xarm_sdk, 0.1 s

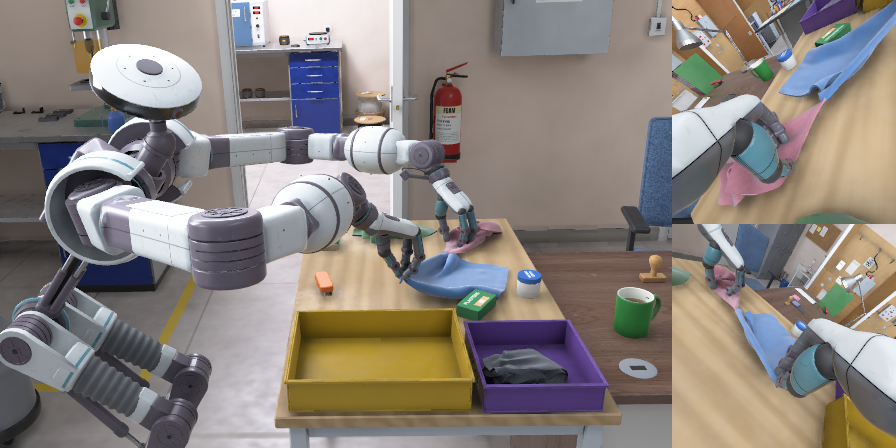R 733 -97 86, 14 4 -99, 96 24 15, 0, tips 22 49 153, 31 65 156, 6 62 154. L 905 236 21, 2 0 -100, -70 72 -2, 29, tips 22 -34 153, 30 -85 154, 6 -82 152. Base. Camera 621 -1490 757, -3 93 -37, 100 2 -3
right.set_servo_cartesian([732.6, -96.8, 86.1, 171.6, 0.0, 103.9])
right.set_gripper_position(0)
right.move_thumb(21.5, 49.0, 152.7)
right.move_index(30.7, 65.1, 155.7)
right.move_middle(5.8, 61.7, 153.6)
left.set_servo_cartesian([904.6, 235.6, 21.3, -179.1, 0.7, -135.9])
left.set_gripper_position(205)
left.move_thumb(22.2, -34.2, 152.6)
left.move_index(29.9, -84.7, 153.8)
left.move_middle(6.4, -82.0, 151.8)
base.move(0.0, 0.0, 0.0)

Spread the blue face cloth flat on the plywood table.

right.set_servo_cartesian([733.7, -98.4, 84.4, 172.0, 0.1, 104.1])
right.move_thumb(24.9, 75.4, 141.2)
right.move_index(28.9, 41.9, 145.6)
right.move_middle(6.9, 54.2, 149.6)
left.set_servo_cartesian([904.7, 239.3, 3.3, -180.1, 0.3, -135.5])
left.set_gripper_position(225)
left.move_thumb(21.4, -32.7, 153.0)
left.move_index(29.7, -86.0, 154.1)
left.move_middle(6.3, -84.2, 153.9)
